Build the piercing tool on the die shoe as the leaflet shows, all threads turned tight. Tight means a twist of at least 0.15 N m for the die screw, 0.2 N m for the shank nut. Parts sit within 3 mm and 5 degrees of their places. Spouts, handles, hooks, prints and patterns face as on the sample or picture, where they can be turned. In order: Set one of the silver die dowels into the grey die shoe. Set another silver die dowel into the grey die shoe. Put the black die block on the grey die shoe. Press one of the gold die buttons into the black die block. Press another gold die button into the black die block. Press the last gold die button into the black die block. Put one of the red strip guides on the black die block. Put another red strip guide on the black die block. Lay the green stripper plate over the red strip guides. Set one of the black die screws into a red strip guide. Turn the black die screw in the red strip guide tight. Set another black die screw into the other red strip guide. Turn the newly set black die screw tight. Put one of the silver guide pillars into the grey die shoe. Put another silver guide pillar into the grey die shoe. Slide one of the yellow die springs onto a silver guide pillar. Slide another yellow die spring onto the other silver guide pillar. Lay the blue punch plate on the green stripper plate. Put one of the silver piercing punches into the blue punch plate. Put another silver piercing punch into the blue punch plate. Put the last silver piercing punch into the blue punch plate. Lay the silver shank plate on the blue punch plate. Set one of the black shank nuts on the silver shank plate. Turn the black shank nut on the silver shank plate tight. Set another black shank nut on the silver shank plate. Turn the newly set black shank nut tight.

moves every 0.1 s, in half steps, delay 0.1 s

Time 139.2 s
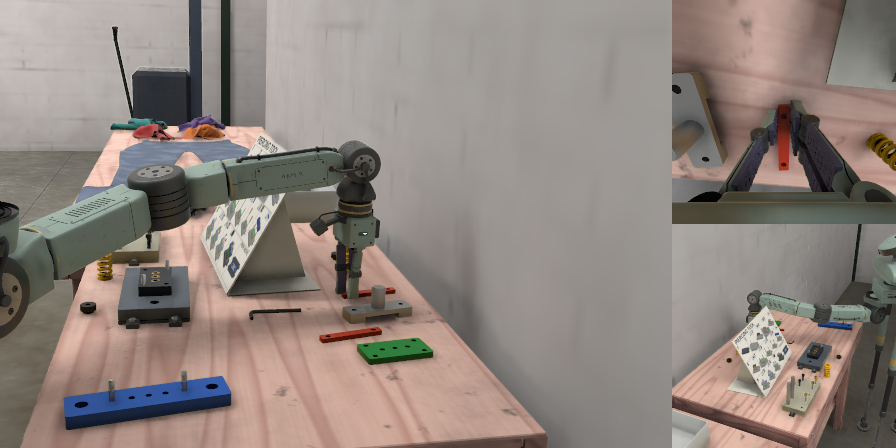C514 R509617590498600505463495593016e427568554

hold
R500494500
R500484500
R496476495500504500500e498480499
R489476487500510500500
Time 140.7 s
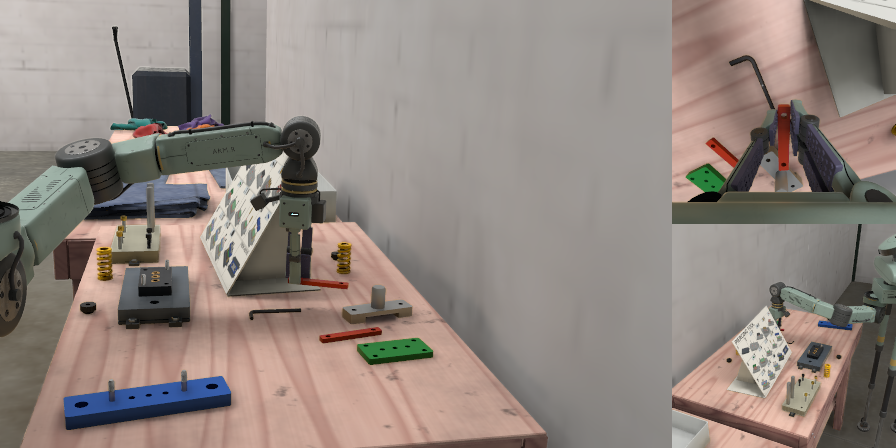C514 R482604573499600504519496598015e396560563

R426472484497540500500e432496503
R425472488497540500500e431498500
R427476495498538503500e433488494
R427478502498538503500e430474487
R427478507497540500500e429480486
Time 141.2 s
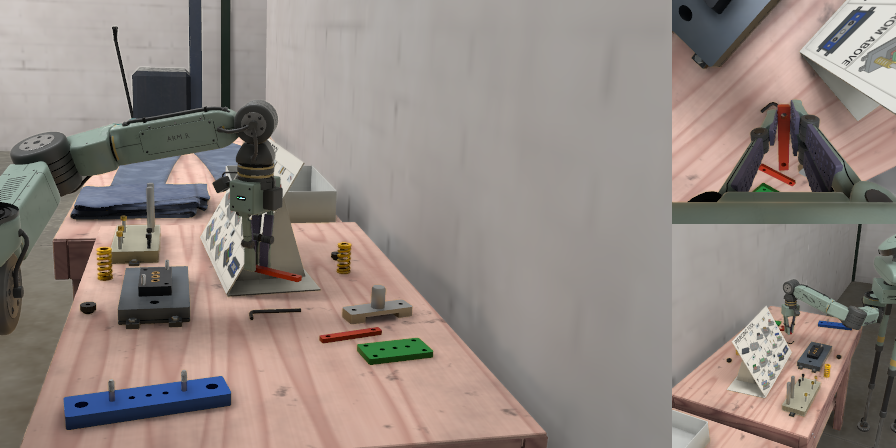C514 R465598569499600503549498587015e378558563

R425478513497538500500e432498488
R424484520497538500500e438510490
R428488525499538502500e434496482
R428492529499538502500e437486478
R427494534499538502500e441498480
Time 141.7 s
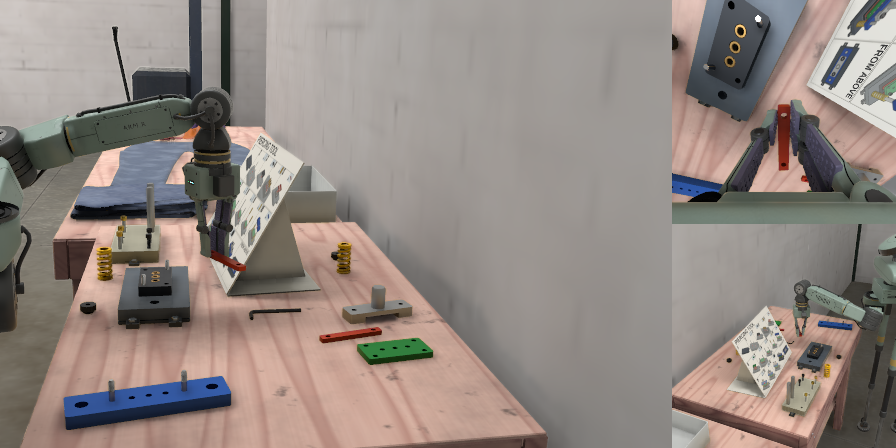C514 R444594574500600502578499563015e360556560

R425498543497540500500e441504480
R430500546498538499500e447496477
R436500545500538500500e456498479
R449500537500536500500e469510488
R462508529500530500500e479508492
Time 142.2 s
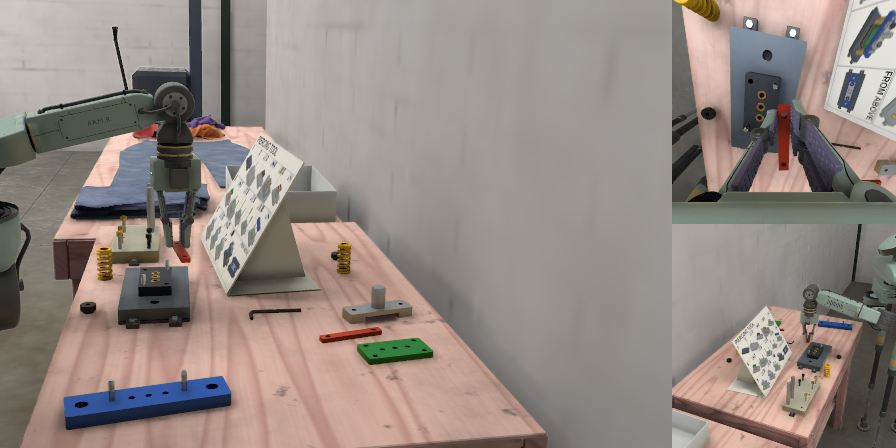C514 R426593585500600500595500533015e346556554

R476518520500520500500e484492488
R487522511500512500500e488488489
R497520505e495496497
R499514502e497504500
R500510500e502502501
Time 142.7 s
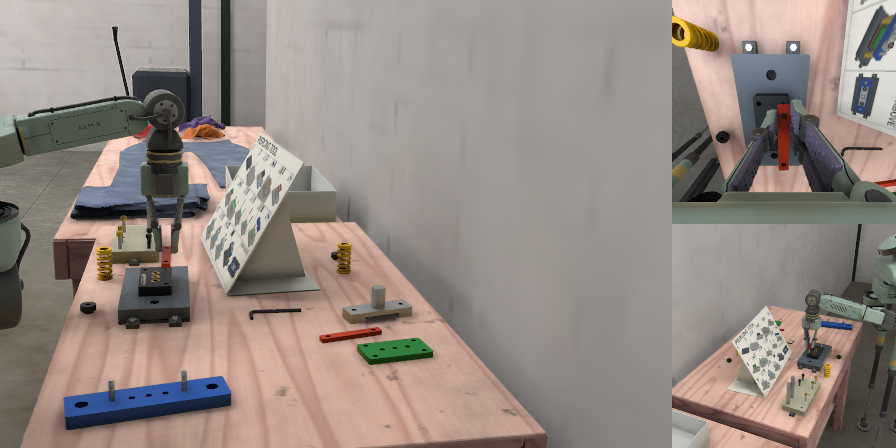C514 R422598588500600500598500520015e341556552

hold
R500500500
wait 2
R500502500
R500506500
R500510500
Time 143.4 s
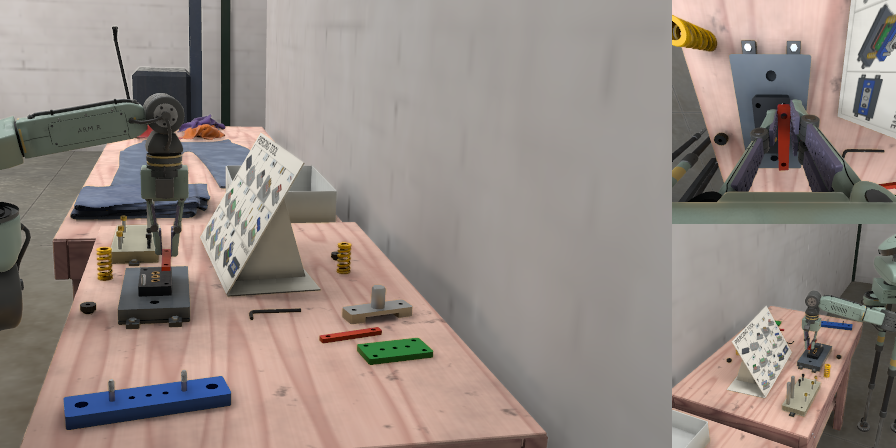C514 R422599588500600500598500520015e341556552

R498510499
R498510499
R500510500
R500512500
R500512500
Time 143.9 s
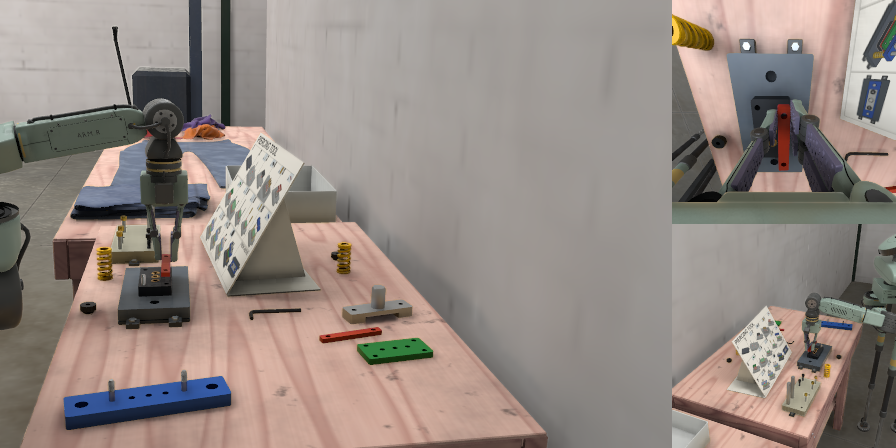C514 R422601588500600500598500520015e341558552

R500518500
R502522501
R502526501
R502502501500500500500
R502502501499500502500
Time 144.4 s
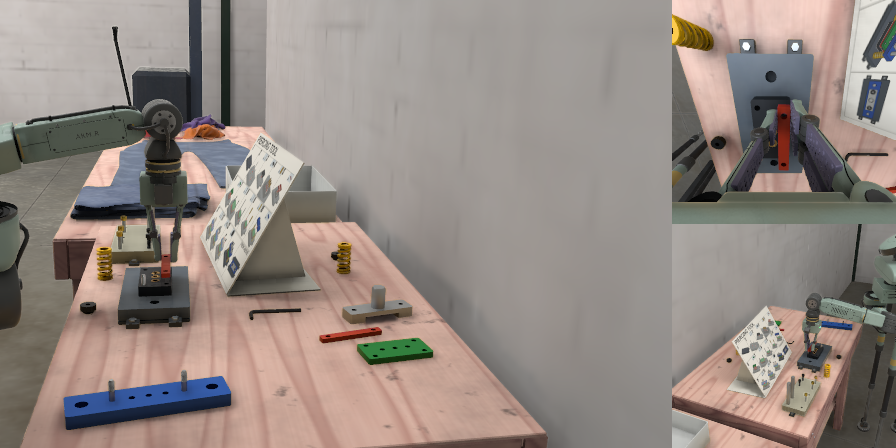C514 R422601588501600501598499520015e340558552

hold
hold
hold
hold
R500498497498500499510
R500498497497500500507
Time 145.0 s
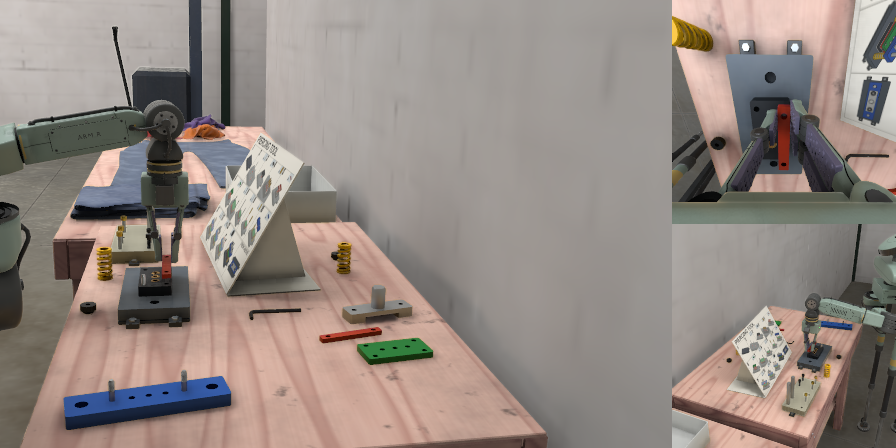C514 R422602589500600501598500520015e341558552

hold
hold
hold
R500496500
R500492500
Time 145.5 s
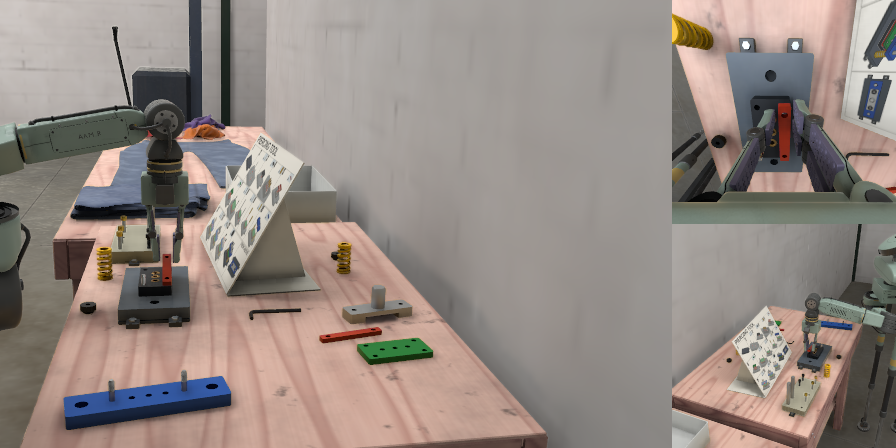C514 R422602588500600500598500520023e341558553

R500488503
R500488503
R500492503
hold
hold
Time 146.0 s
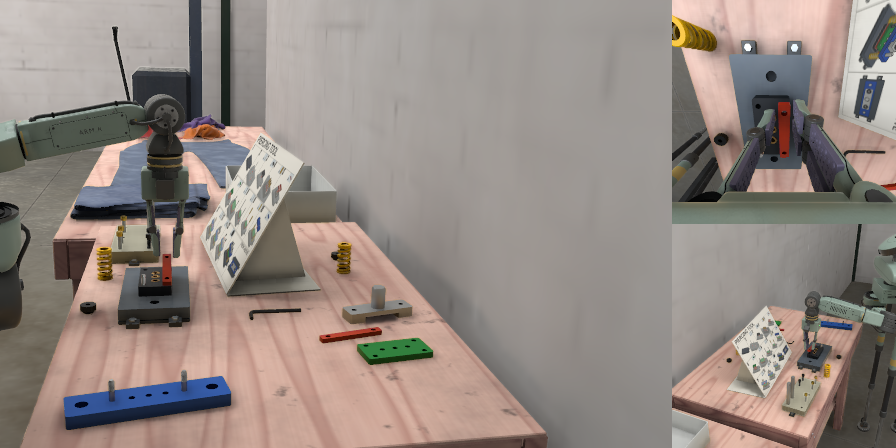C514 R422599589500600500598500520023e341558553

R500500500500500500489
hold
hold
hold
hold
R500506500
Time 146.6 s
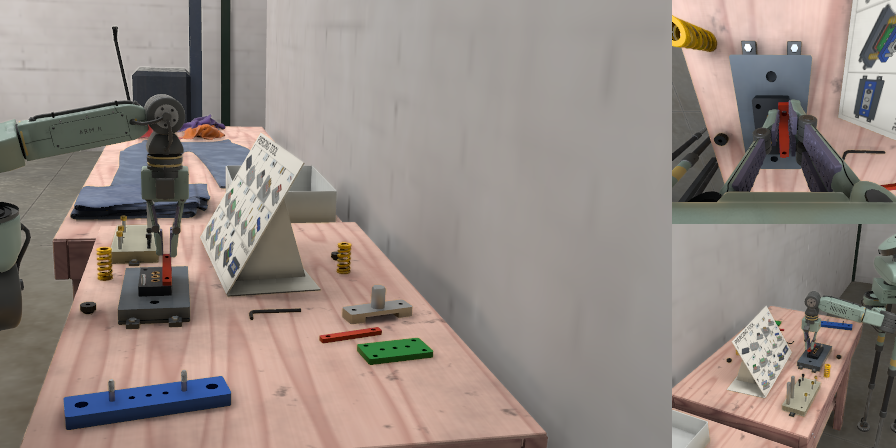C514 R422599589500600500598500520012e342558553

R500512500
R500518500
R500518500
R500522500500500500500e496504499
R498524499
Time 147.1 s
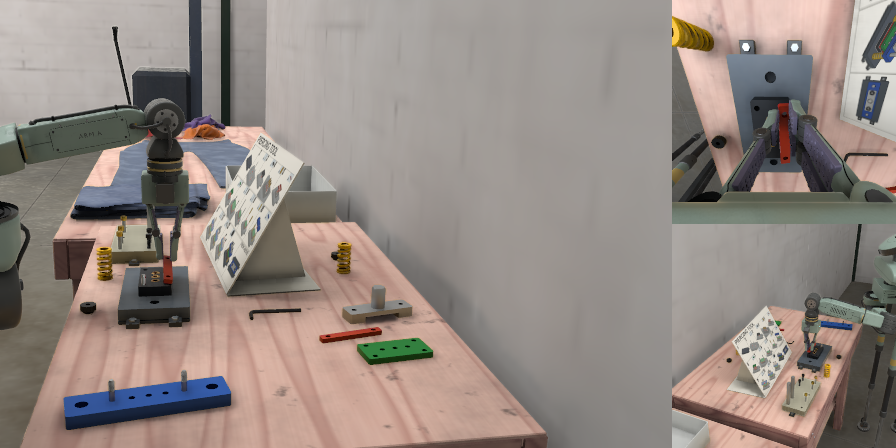C514 R422601589500600500598500520012e341559553

R500526500
R500528500
R500534500
R500532500
R500534500
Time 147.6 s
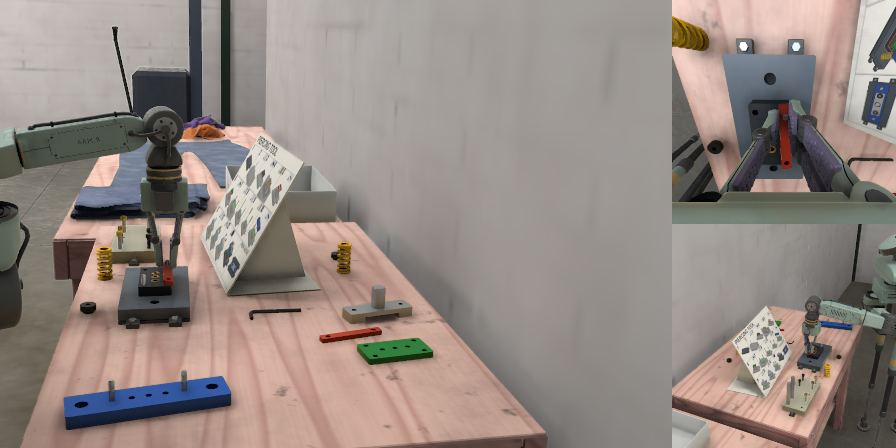C514 R422605589500600501598499520012e340560553

R500540500
R500542500
hold
hold
R500534500
R500520500
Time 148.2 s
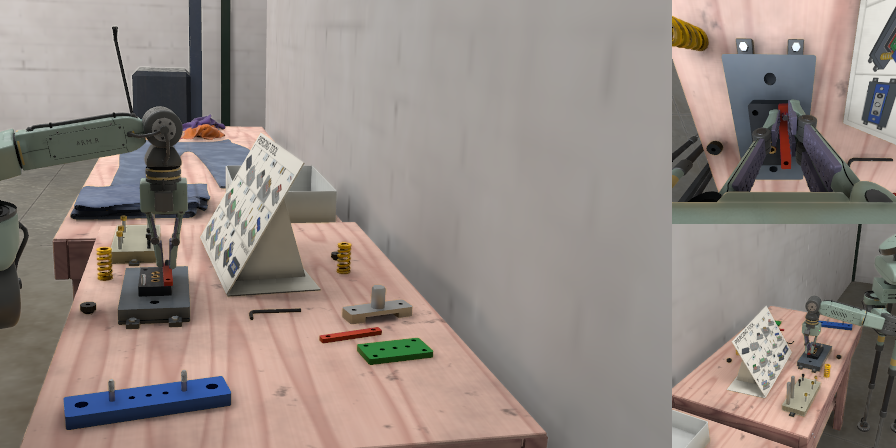C514 R421605589501600501598499520011e340561553

R500496500e506488499
R503472500499502502518e507480497
R508458496500506500500e511476498
R515462489500510500500
R529480479500520500500
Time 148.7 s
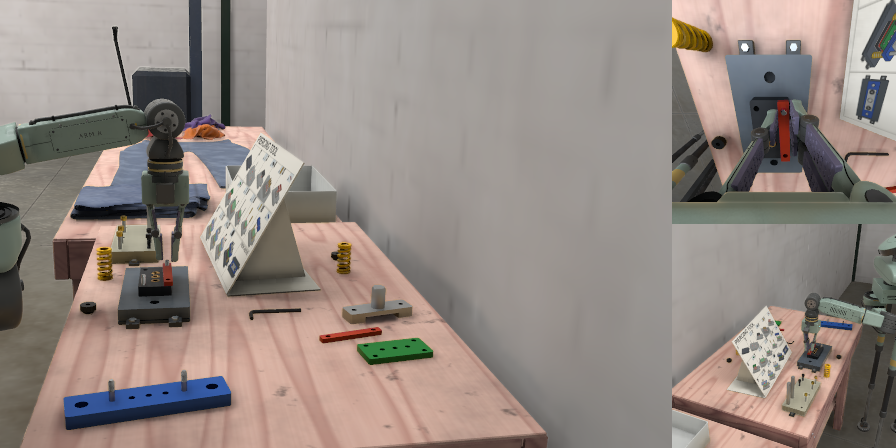C514 R422601589500600500598500519015e341558553

R546494469500532500500
R565502458500538500500e542498520
R578502450500540500500e555492522
R587500444500540500500e561496524
R588500442500538500500e569500524
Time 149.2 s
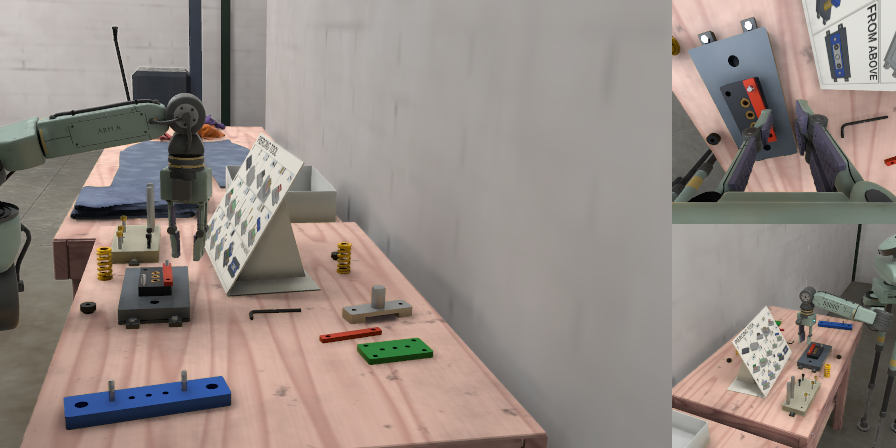C514 R435598580500600500600500491029e350556556

R589500441500540500500e575500522
R591502442500540500500e578498518
R589504443498538499500e582500516
R592508440498540499500e584502513
R589514441500540500500e586508510
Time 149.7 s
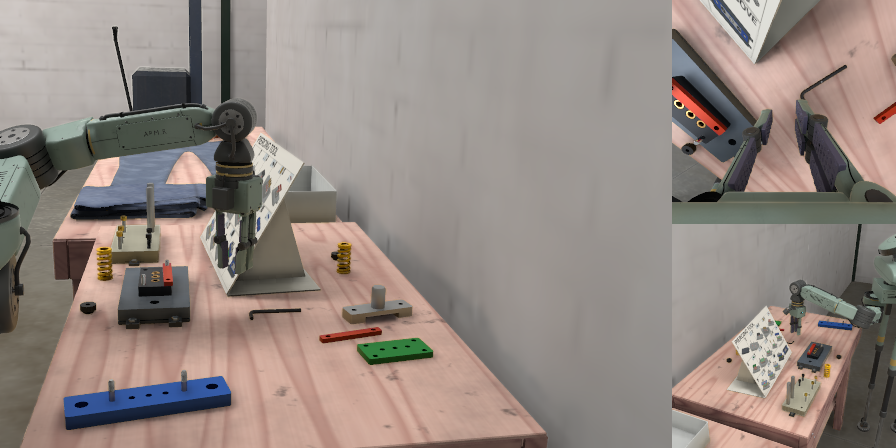C514 R458598565499600500590501457029e371556562

R592518440501540498500e590510505
R588522442500538497500e588512501
R588524442498540499500e588514497
R588526442500540500500e593518493
R583526446501540498500e584516489
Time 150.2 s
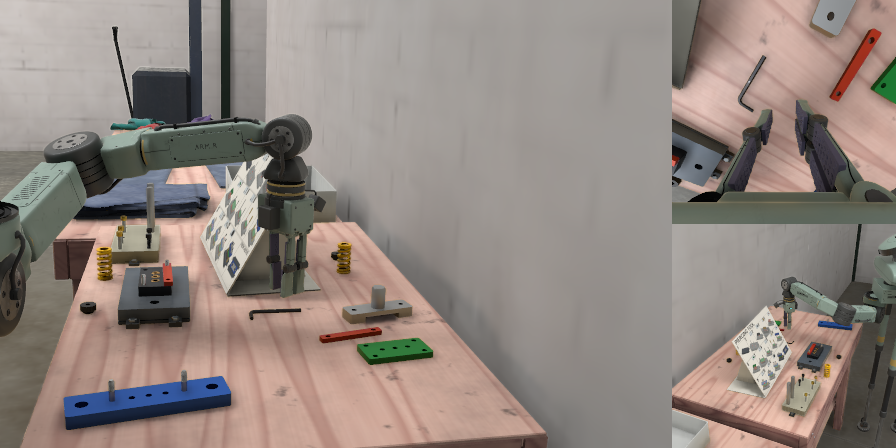C514 R479602551500600500572500431029e394558562

R569524455500538497500e568512487
R554522465500534497500
R533524477500524500500
R519528487500516500500
R509526494
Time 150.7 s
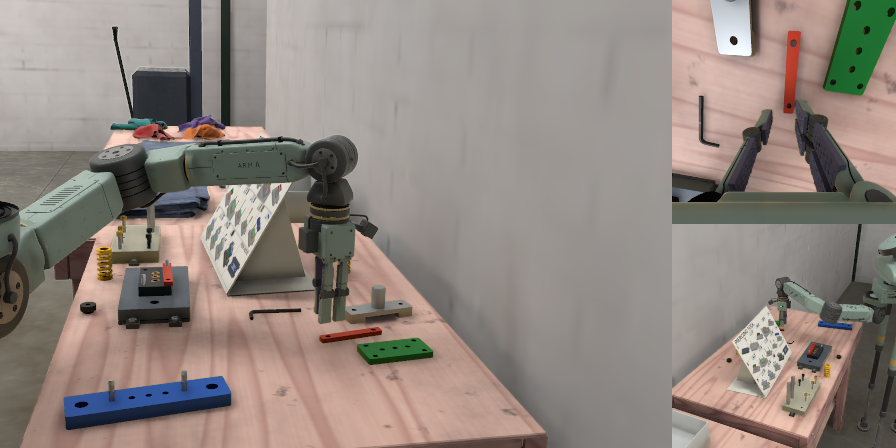C514 R498609538499600500544500410029e412562559

R504520498
R500510500
R500506500
hold
hold
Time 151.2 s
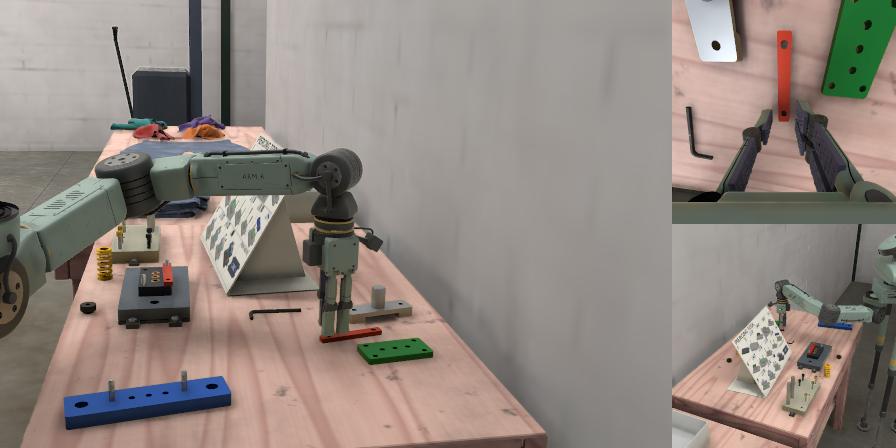C514 R499613537500600500541500409029e413564560

hold
R499508502
R499516502
R500522500
R500520500
hold
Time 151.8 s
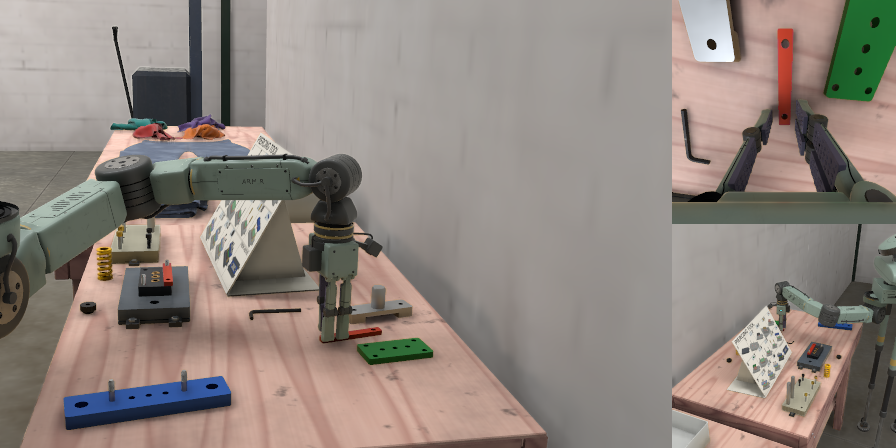C514 R499616538500600500541500409029e413566560

hold
R500500500
R500500500500500500471
hold
hold
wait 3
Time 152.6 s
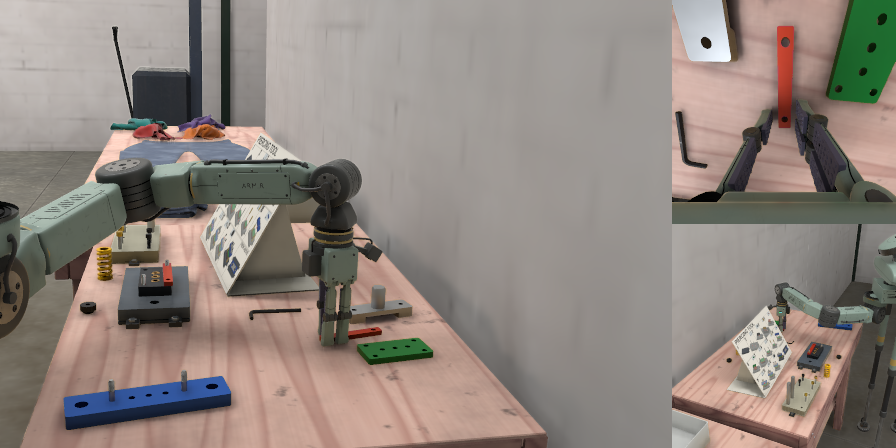C514 R499617538500600500541500409028e413567560

hold
hold
hold
hold
hold
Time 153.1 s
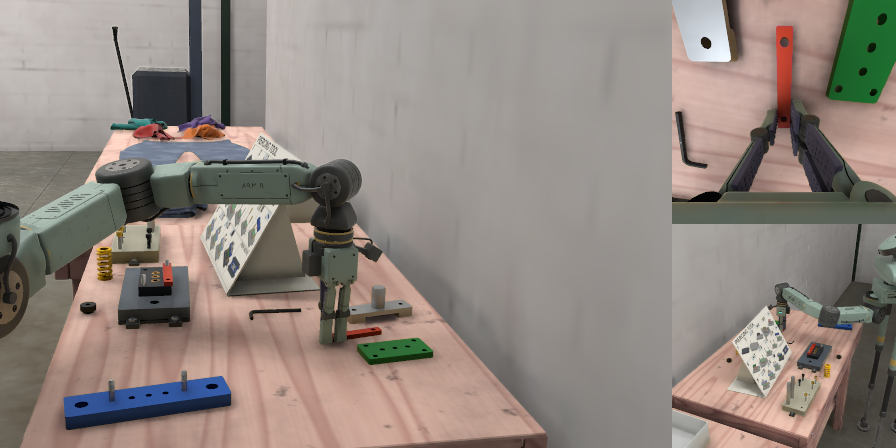C514 R499617538500600500541500409016e413567560

hold
R500494500
R500486500e497486498
R494468501501498498500
R485446504501490498500
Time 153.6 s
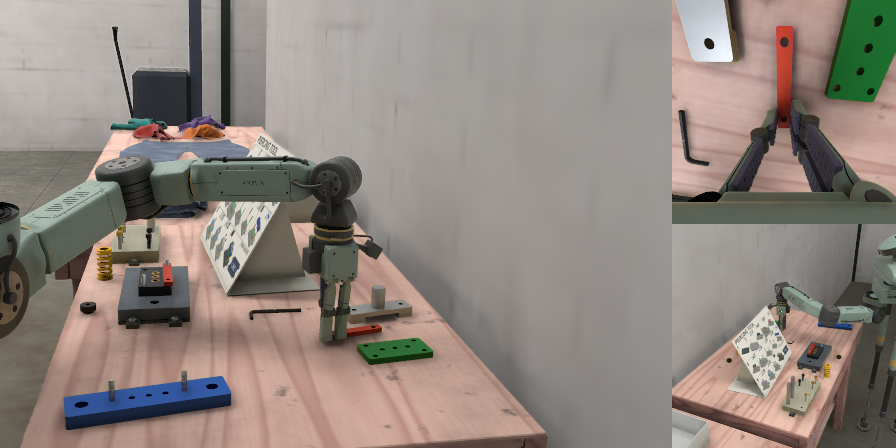C514 R499616538500600500541500409015e413566560

R471428509500480500500
R457418516500472500500e460456501
R438426522500466500500e442454503
R421438528500462500500e425462505
R409458531499460502500e411476508
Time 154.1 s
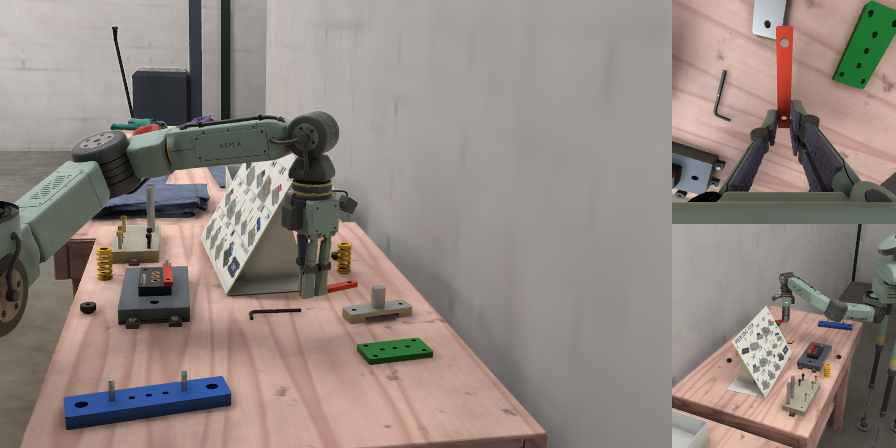C514 R488598541501600501561500420015e404557560

R408478533499460502500e407488507
R405492533499460502500e402492504
R405498533499462502500e401496498
R401500535499460502500e399500494
R402500534499460502500e400502488
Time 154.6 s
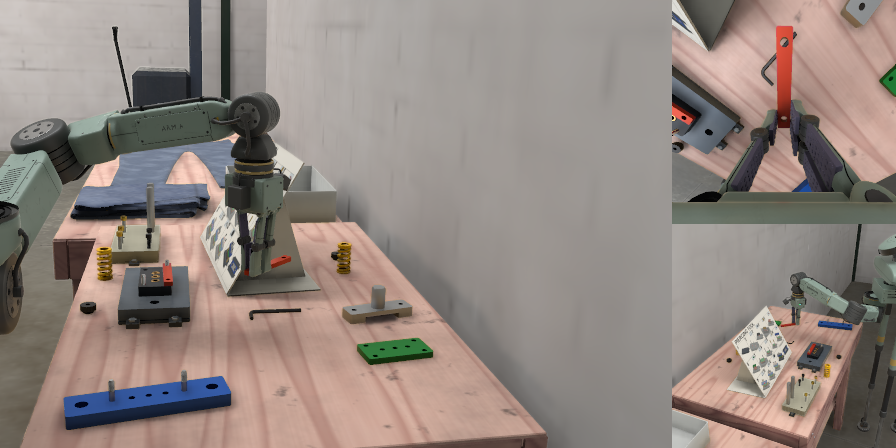C514 R467593549500600500582500443015e379553562

R404500535500460500500e402500482
R405500533500460500500e403502478
R405500533500462500500e409502472
R404500535499460502500e410506468
R405500533499460502500e416504462
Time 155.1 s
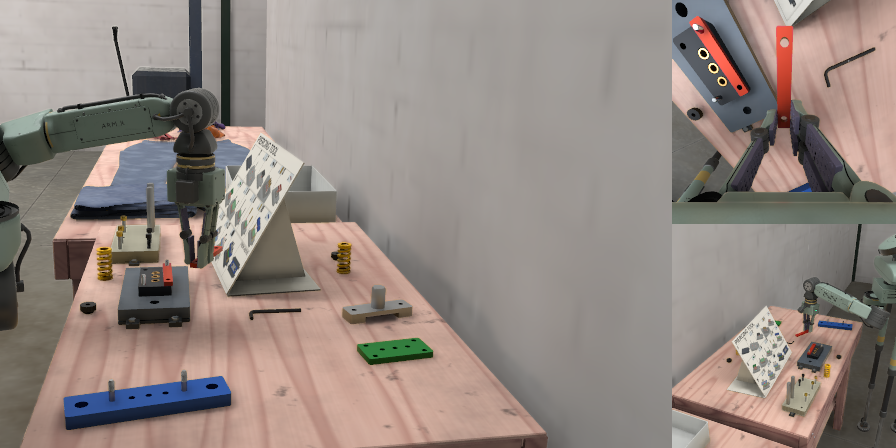C514 R439593559501600500598499479015e353554557

R412500531500462503500e425502461
R421502528502462501500e432502461
R435502522500464500500e448498466
R454508516500470500500e461502475
R470518511499480502500e476506485
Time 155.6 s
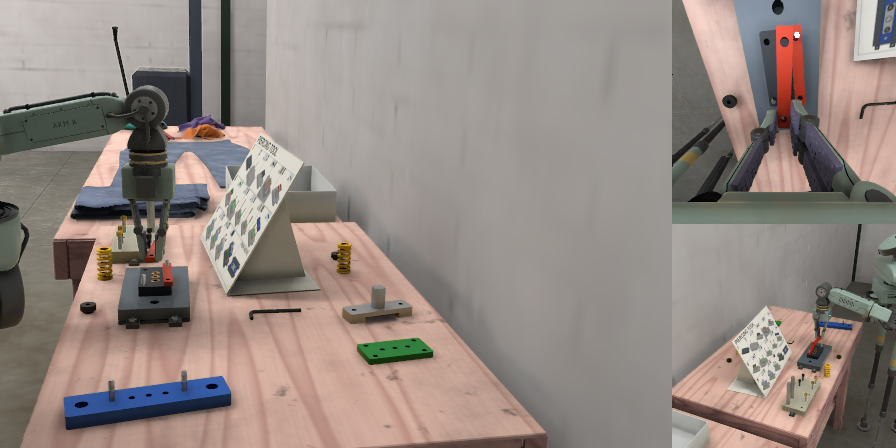C514 R419594566501600500599500513015e334555547

R487524505500490503500
R495520504
R499512502
R500508500
hold
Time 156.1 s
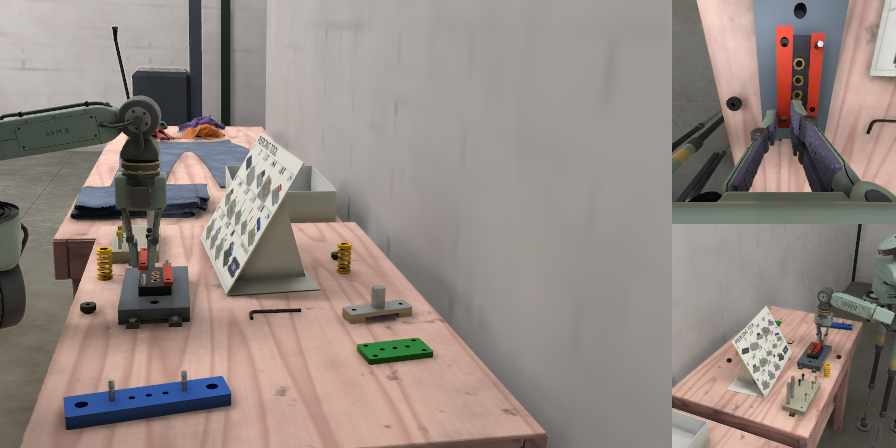C514 R416598567499600500598501520015e331556545

hold
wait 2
R500502500
R500506500
R500510500
R500512500
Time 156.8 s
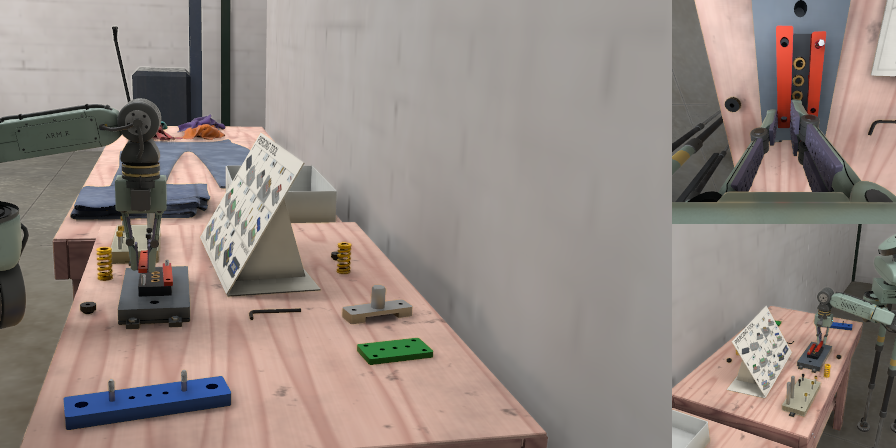C514 R416600567499600500598501520015e331557545

R500510500
R500510500
R500510500
R500512500
R500518500
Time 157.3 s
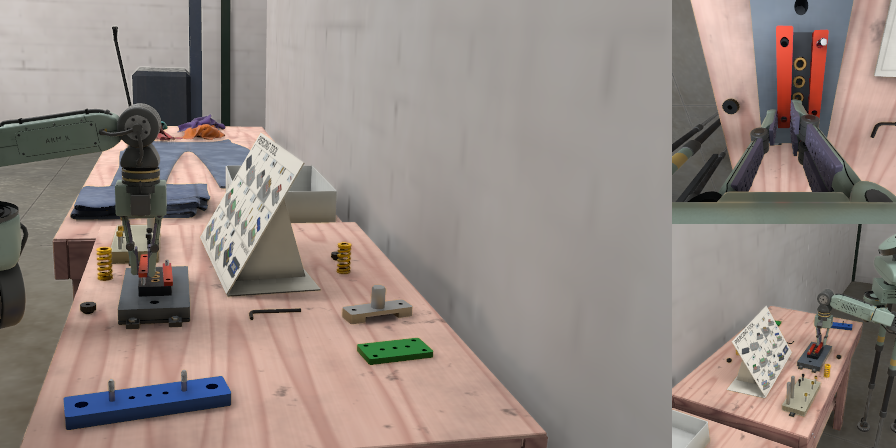C514 R416601567500600500598500520015e330558546

R500522500
R502500501500500500500
hold
R500500500
R498500499
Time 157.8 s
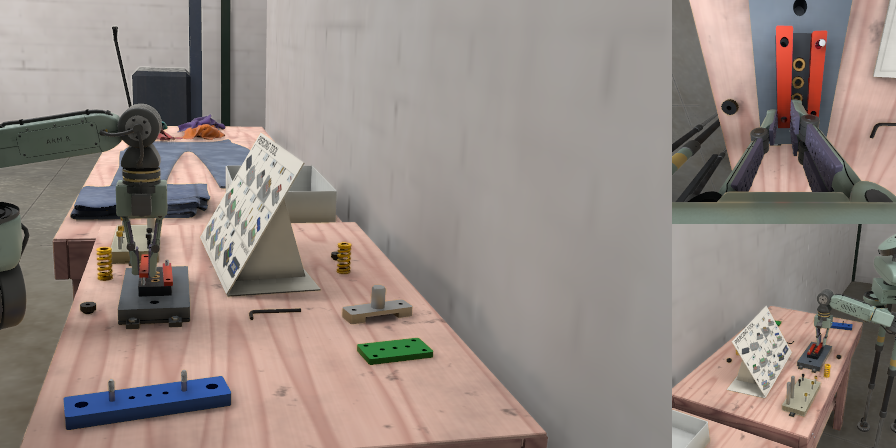C514 R416602567500600500598500520015e330559546

hold
hold
R500494500
R498488499
R500486500
R500488500
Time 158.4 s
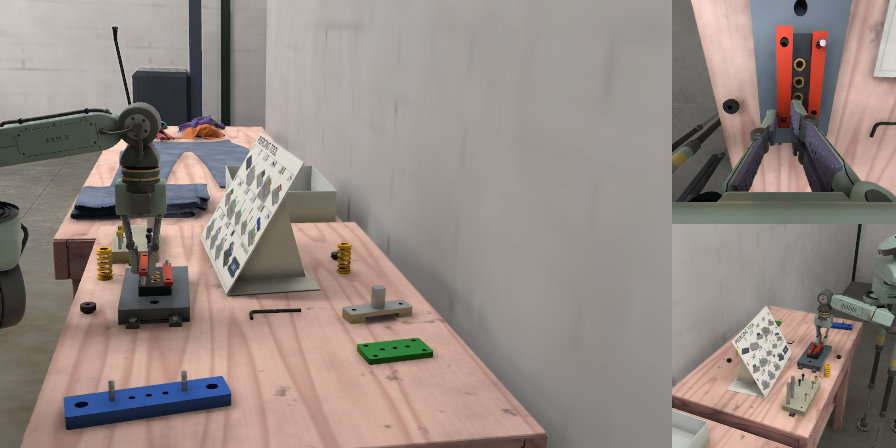C514 R416601567500600500598500520015e330559546

R500492500
hold
hold
hold
R500502500
R500506500
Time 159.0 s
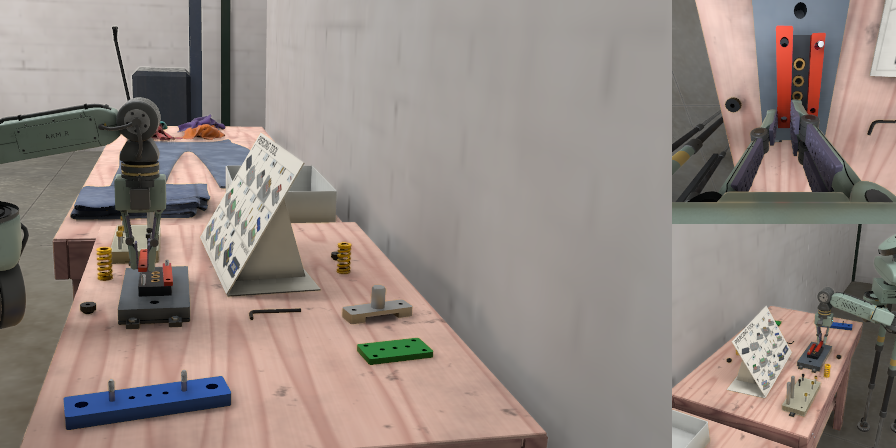C514 R416599567500600500598500520015e331558546

R500510500
R500512500
R501510498
R500510500e498500499
R500510500e498500499
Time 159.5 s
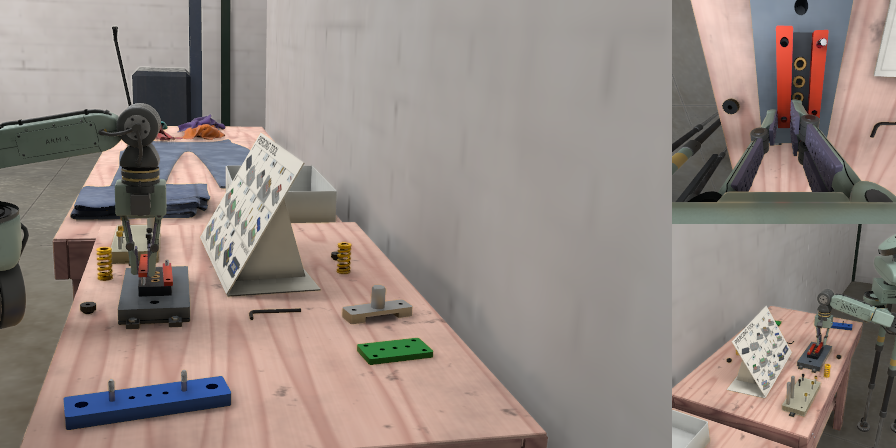C514 R416601567500600500598500520015e330560546

R500514500e497506500
R500518500e497508500
R500522500e497508500
R502500501500500500500
hold
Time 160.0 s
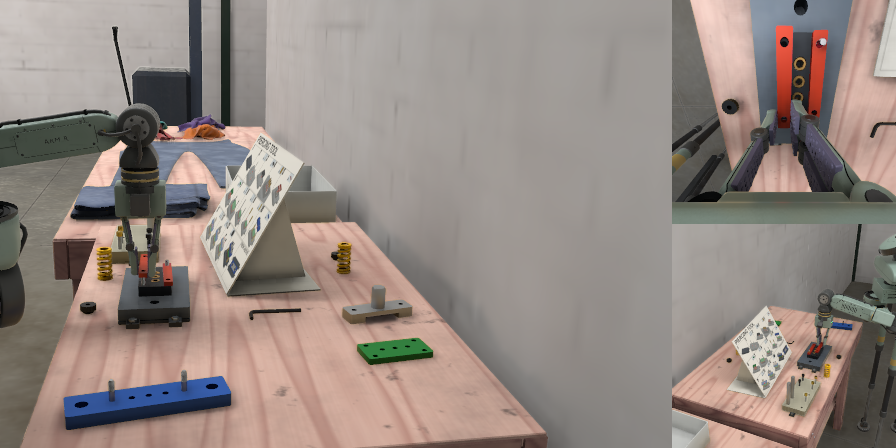C514 R416602567500600501598500520015e330559546

hold
R498500499
hold
hold
R498494499497500500500
R498490499
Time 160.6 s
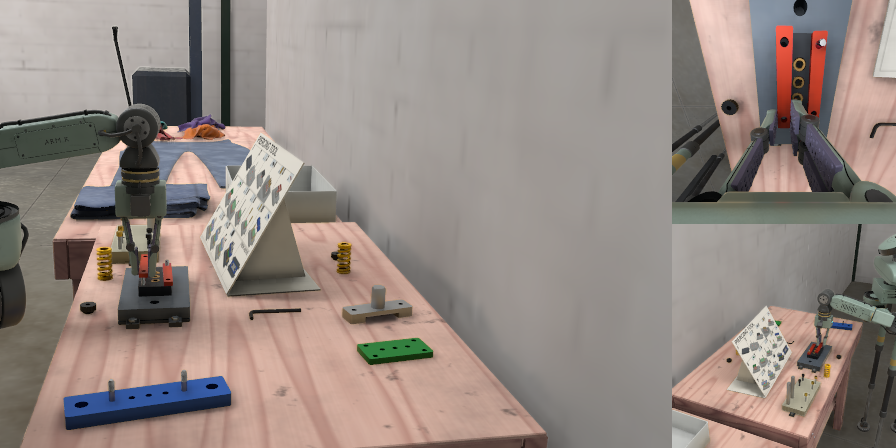C514 R416602567500600501598500520015e330559546

R500486500
R500488500
R500492500
R500496500
hold
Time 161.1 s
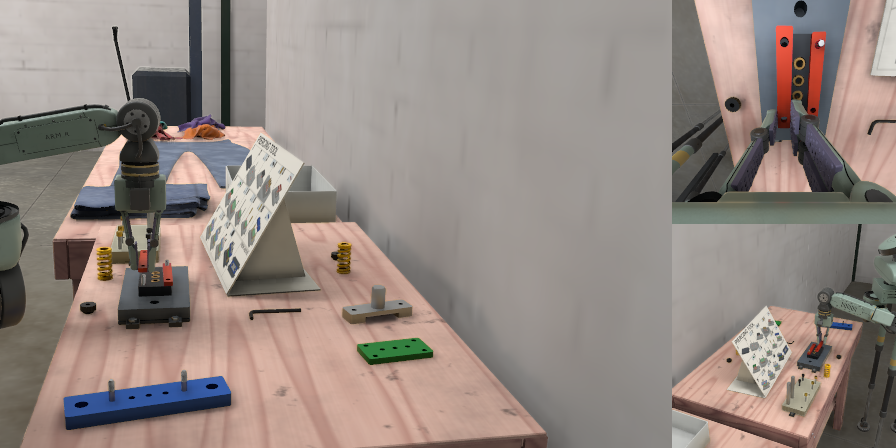C514 R416599567500600500598500520015e331559546

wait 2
R500502500
R500506500
R500510503
R500512503
R500512500
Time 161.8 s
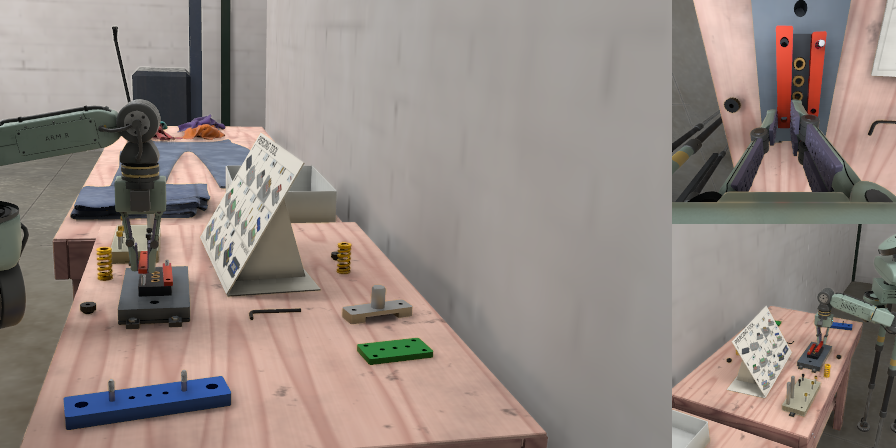C514 R416600567500600500598500520015e331559546

R500510497
R500510500
R500510500
R500512500
R500512500
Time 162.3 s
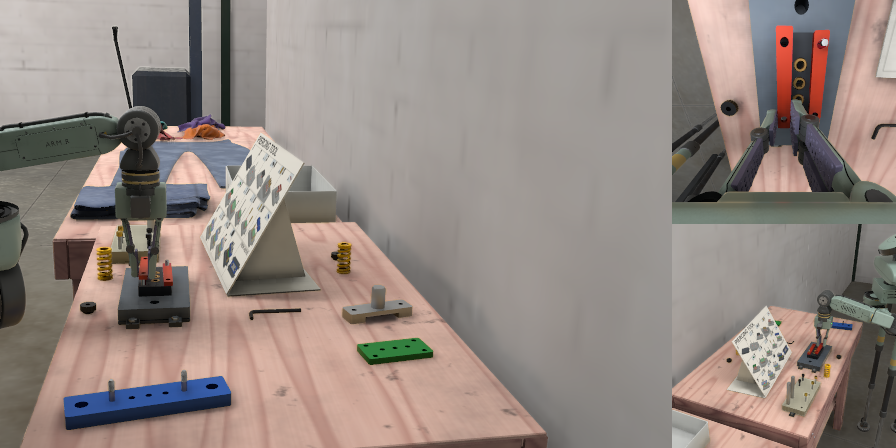C514 R416603567500600500598500520015e330561546

R500512500
R501514498
R501518498e498500499
R500518500
R500518500
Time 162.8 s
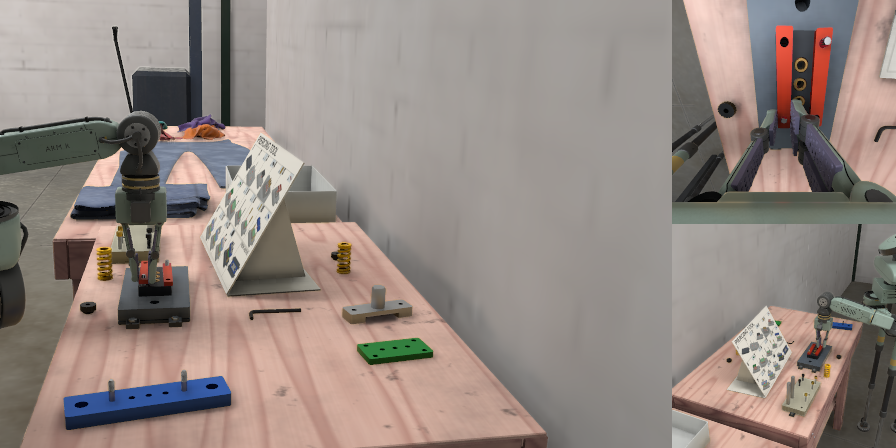C514 R416605567500600500598500520015e330562547

R500518500
R500520500
R500524500
R502500501
R500500500
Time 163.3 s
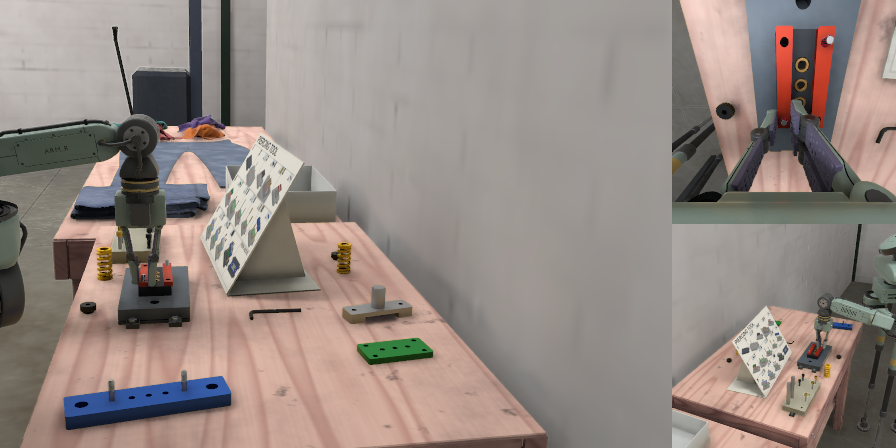C514 R416606567501600500598499520015e330562547

hold
hold
hold
hold
R500502500500500500510
R500502500500500500507
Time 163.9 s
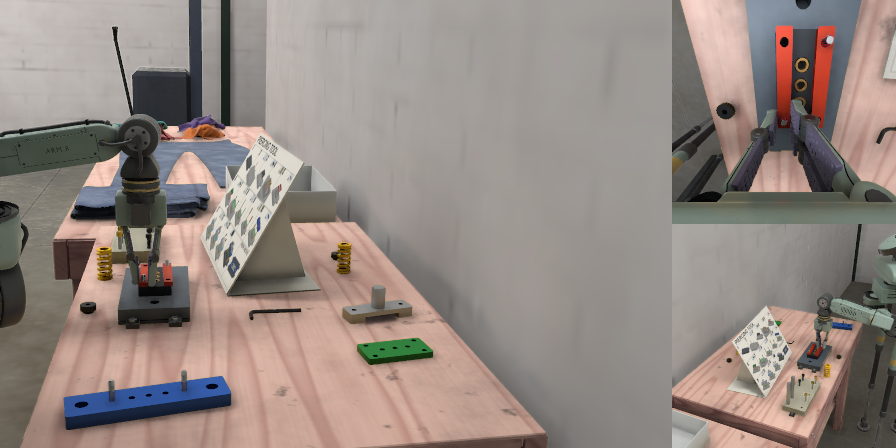C514 R416606567500600500598500520015e330562547

hold
hold
R500498500
R500488500
R501478498500500500540
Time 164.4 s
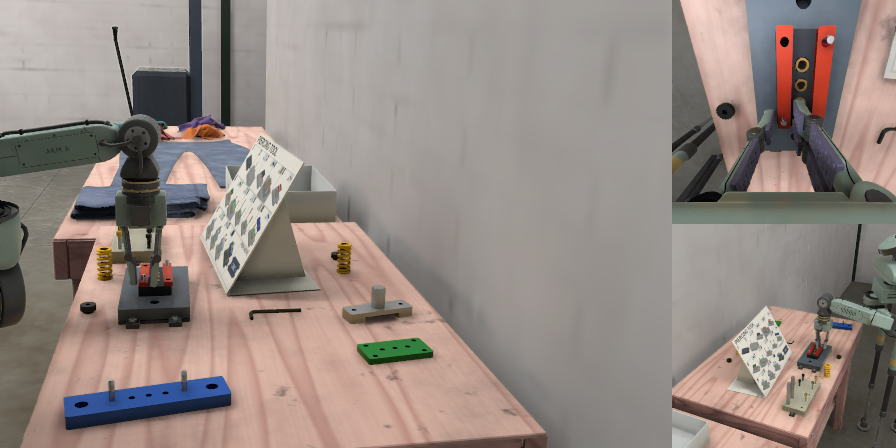C514 R416606567500600500598500520023e330562547

R508464496500504500540
R520456492500510500540e520474507
R539462486500520500540e534476517
R557478479500530500536e550480526
R577492471500536500500
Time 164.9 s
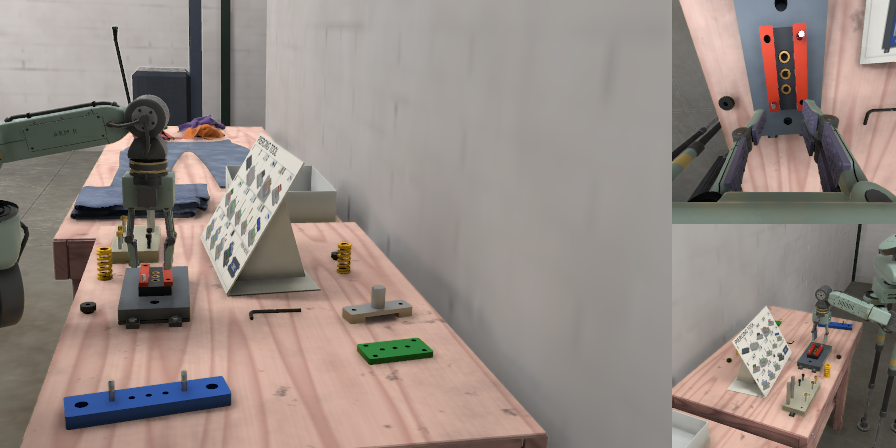C514 R422597565500600500600500510051e334558548

R589498468500538500500
R599500465500538500500e593494542
R600502463500538500500e595492536
R600500463500538500500e597492530
R600500463500540500500e600496525
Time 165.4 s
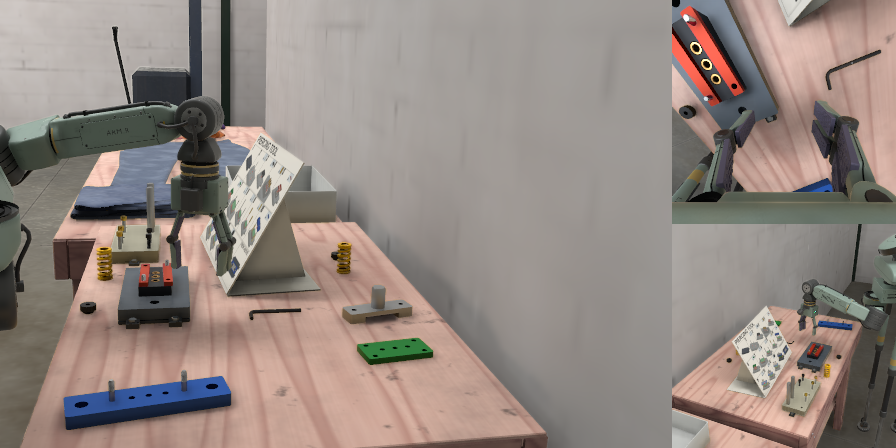C514 R443597557499600500598501479074e355555558

R599502465500538497500e600496518
R603506463500538497500
R602508464501538498500
R599512465501538498500e601508503
R599516465500538497500e601508496
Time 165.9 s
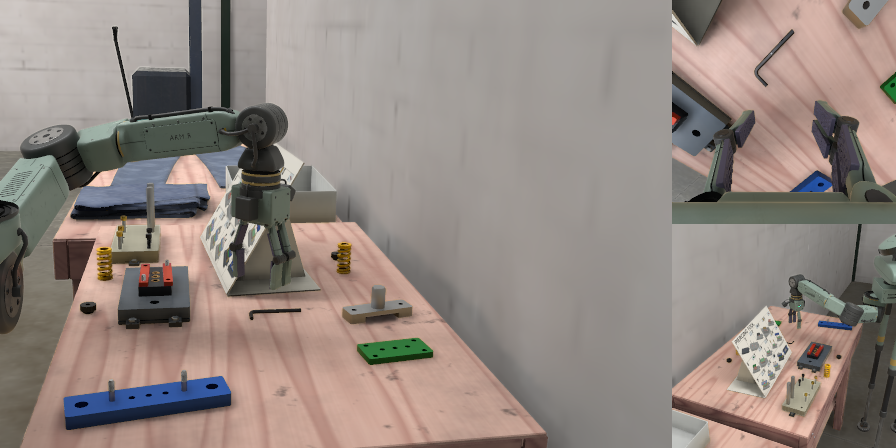C514 R472598547499600500583501444074e383555563

R600518463498540499500e600510490
R600522463500540500500e602514484
R600522463501538498500e601516479
R599522465501536498500e595518474
R602522464500538497500e595514467
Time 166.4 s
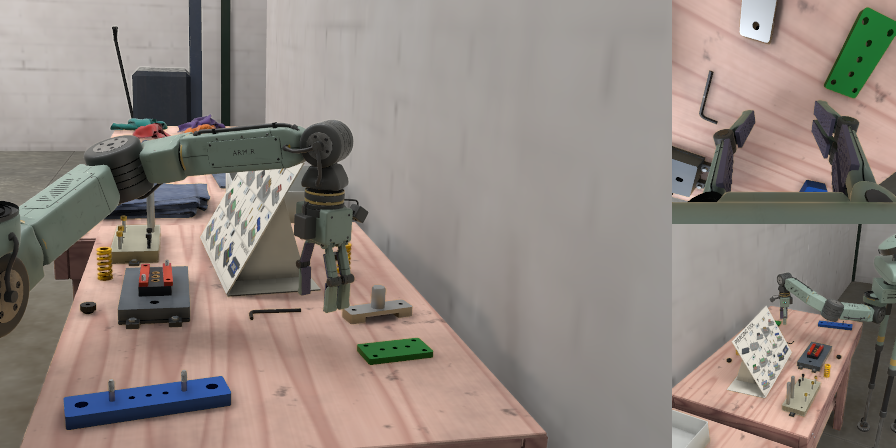C514 R495602538499600500562501421074e409558559

R602522464501538498500
R594520468501532498500
R581518472500524497500
R564516479500514497500
R541522487501506498500
